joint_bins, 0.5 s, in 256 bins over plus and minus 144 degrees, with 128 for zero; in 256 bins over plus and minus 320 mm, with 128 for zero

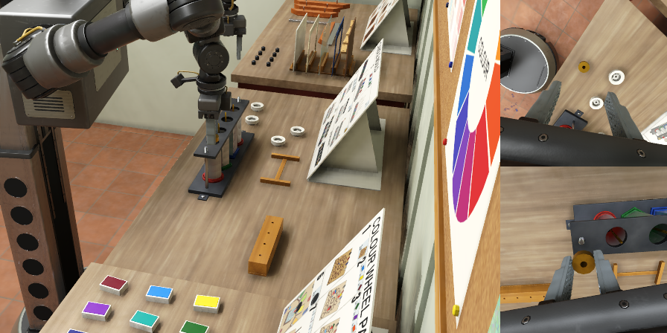R joints 119 12 -115 125 -59 13 -159, 406 -101 164, 0 0 -100, 0 100 0, 28. L joints 133 60 -130 133 -75 14 81, 381 389 182, 0 0 -100, 97 23 0, 60. Torso joints 720. Base. Camera 600 -1370 860, -7 85 -52, 100 9 2

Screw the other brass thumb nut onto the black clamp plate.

127 127 128 131 128 125 131 0 128 128 128 128 128 128 128 140 128 128 128 128
